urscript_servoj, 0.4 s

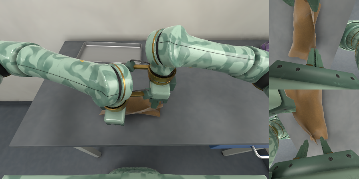R joints 82 25 -75 122 128 -131 56, 371 -67 952, 0 1 -100, 100 -7 0, 40. L joints 92 21 -93 132 111 -115 55, 332 48 925, 15 0 -99, -99 6 -15, 2. Torso joints 293. Base. Head 0 55. Camera 156 0 1317, 57 0 -82, 0 -100 0
servoj([1.4346, 0.4413, -1.3112, 2.1344, 2.2410, -2.2857, 0.9692]) # right
rq_move(163) # right
servoj([1.5982, 0.3723, -1.6159, 2.3062, 1.9350, -2.0034, 0.9619]) # left
rq_move(251) # left
set_torso([0.293])
set_base([0.000, 0.000, 0.0000])
set_head([0.0004, 0.9605])

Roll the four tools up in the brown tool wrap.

servoj([1.5919, 0.3621, -1.6500, 2.3543, 1.8648, -2.0153, 1.0202]) # left
rq_move(248) # left
